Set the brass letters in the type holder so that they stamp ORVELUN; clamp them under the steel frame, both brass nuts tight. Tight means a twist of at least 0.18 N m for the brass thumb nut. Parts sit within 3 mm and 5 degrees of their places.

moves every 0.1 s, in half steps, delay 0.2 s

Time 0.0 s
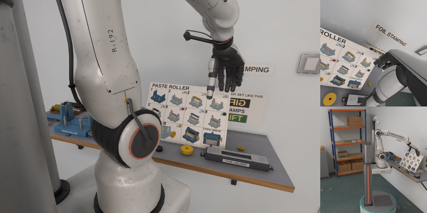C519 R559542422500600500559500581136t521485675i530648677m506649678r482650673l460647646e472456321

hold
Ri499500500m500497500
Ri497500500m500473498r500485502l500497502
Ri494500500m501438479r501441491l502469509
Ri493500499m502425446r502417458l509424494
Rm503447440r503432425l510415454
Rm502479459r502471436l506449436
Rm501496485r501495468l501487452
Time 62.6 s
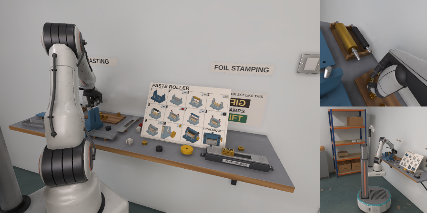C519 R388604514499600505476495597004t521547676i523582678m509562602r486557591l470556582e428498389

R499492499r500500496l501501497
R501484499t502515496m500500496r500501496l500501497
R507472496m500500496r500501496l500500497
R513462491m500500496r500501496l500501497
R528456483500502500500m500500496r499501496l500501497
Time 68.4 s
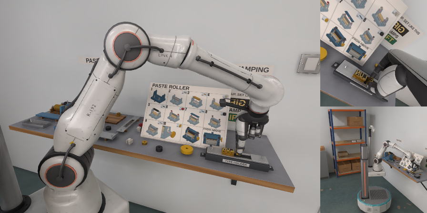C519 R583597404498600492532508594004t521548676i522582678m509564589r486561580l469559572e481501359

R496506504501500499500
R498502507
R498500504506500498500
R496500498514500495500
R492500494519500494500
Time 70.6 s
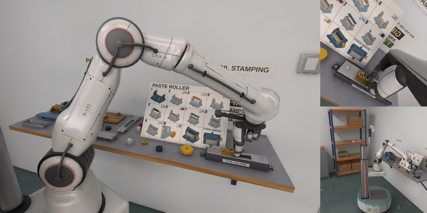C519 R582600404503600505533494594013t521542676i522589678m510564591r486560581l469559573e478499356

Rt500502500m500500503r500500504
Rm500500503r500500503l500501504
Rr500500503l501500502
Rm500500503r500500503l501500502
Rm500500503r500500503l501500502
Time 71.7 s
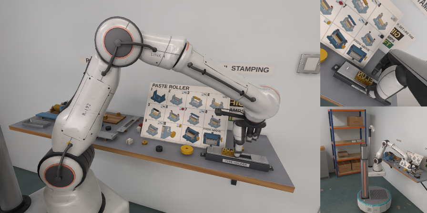C519 R581597405503600505533494594022t522536677i521597678m509561604r486557594l469555585e477499356

R441442539500502500500
R428442551
R419448559
R411450563
R408448565501502501500
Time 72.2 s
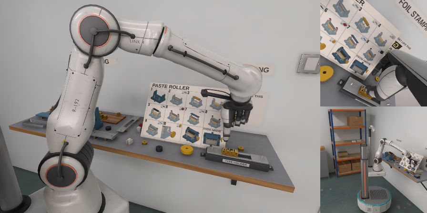C519 R567582415504600505534494594022t522536677i521597678m509562605r486557594l470555585e459492357

R408448565
R408450565
R407454564
R404460561
R403470557501502501500
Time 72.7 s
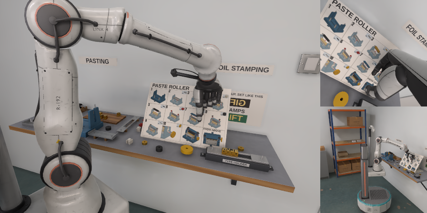C519 R545570431504600505535494594022t522536677i521597678m509562605r486557594l470555585e442489354

R398480554
R394490549
R390498547
R388504546500502503500
R390506545
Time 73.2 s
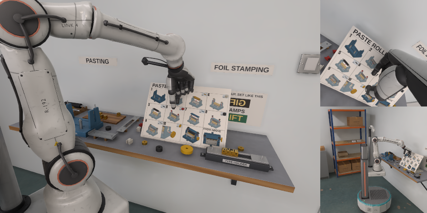C519 R517563446504600505536494593022t522536677i521597678m509562605r486557594l470555585e429490344

R388508546503500503500
R388508546503500503500
R391508546
R395512551
R400520557503502503500
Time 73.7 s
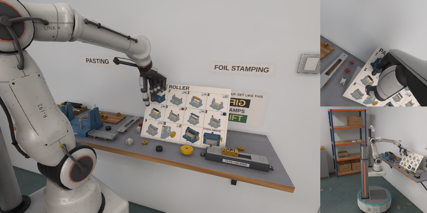C519 R483565460504600505537494593022t522536677i521597678m509562605r486557594l470555585e429492331

R406532565
R414540569
R420548576500500503500
R427550581
R431552582503502503500
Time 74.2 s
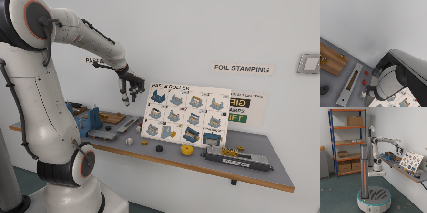C519 R457573477504600505538494592022t522536677i521597678m509562605r486557594l470555585e437490342

R438552584503502503500
R448550586
R458546583
R467544577
R479542564
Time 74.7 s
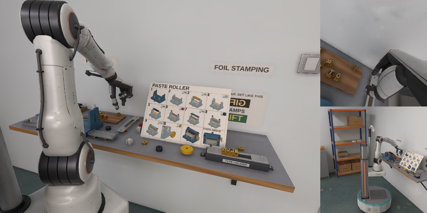C519 R440585497503600504539495592022t522536677i521597678m509562605r486557594l470555585e437490364

R492536545504502502500
R497528530
R502522514
R504514504
hold
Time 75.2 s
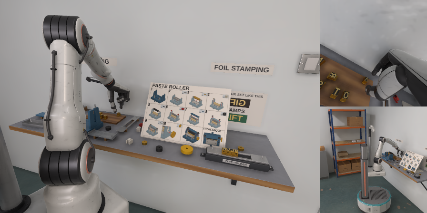C519 R433596513503600505539495592022t522536677i521597678m509562605r486557594l470555585e435495382

hold
hold
hold
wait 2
R502498496
R503498495
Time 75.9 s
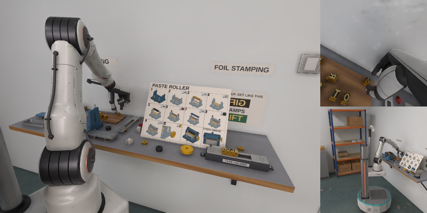C519 R434598514502600506540494592022t522536677i521597678m509562605r486557594l470555585e435495383

hold
hold
R501500499
R497506500
R496512501
R494518502499502501500
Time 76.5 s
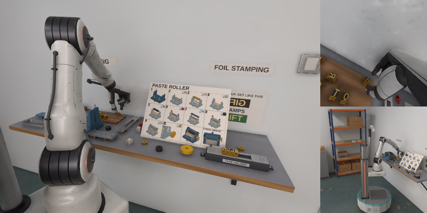C519 R434598513502600506540494592022t522536677i521597678m509562605r486557594l470555585e435495382

R496522501
R497520500
R499512499
R500504497
hold
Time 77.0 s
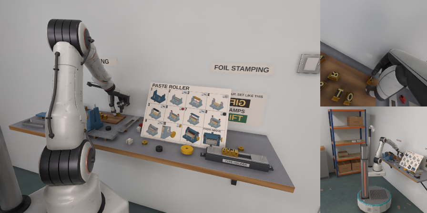C519 R433604514502600505541495591022t522536677i521597678m509562605r486557594l470555585e434496386

hold
hold
Rt499506500i500494500
R500498500t500512500i501488500
R501498501t500512500i501487500
R503498503t500505500i500495500
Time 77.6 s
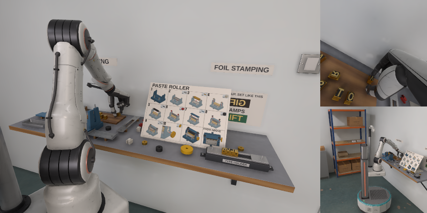C519 R433604514502600505540495591017t521539677i522594678m509562605r486557594l470555585e434496386

R503496503t500504498i500495498m500500499r500500499l500500499
Rt500509497i501491497m500499495r500500496l500501497
R501498499t501514495i502486495l501501496
Rm500500495r500500496l501501496
Rt501514496i502488496m500500495r500500496l501501496
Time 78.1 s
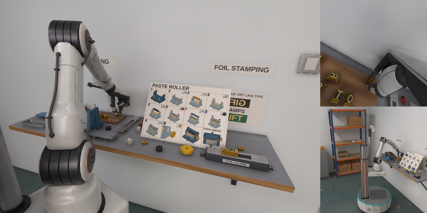C519 R433604515502600505540495591003t521548676i522584678m509562603r486557591l470556583e434497387

Rr500500496
Rm500500496r500501496l500501497
Rm500500496r500501496l500501497
R501496499
R501492499m500500496r499501496l500501497
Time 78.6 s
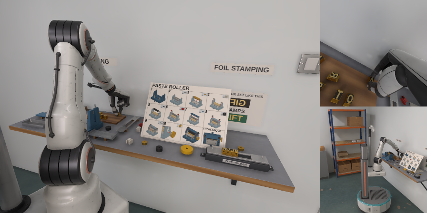C519 R433604515502600505540495591003t522548676i523583677m510562596r486557585l470557577e434497387

R500484497
R502472493m500501497r499502498l500501497
R505460485500504500500
R510448469500510500500m499502498r500502499
R517442450499516499500
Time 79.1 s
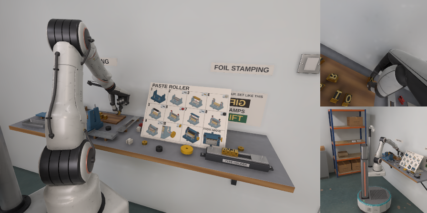C519 R434600514502600505541495591003t522549676i523583677m510563591r486559581l469559573e434496385

R527444428499522499500
R538450410499530501500
R550458397499538501500
R559468394497544500500
R564476395494546500500
